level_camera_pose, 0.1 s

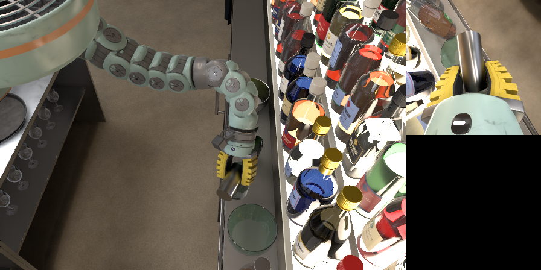R 84 713 425, -9 80 -59, -86 24 46, 36. Camera 2117, 0 79 61, 100 -1 0
R521678356491580441414524546036

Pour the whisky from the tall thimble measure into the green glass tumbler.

R521677357491576435413526543027
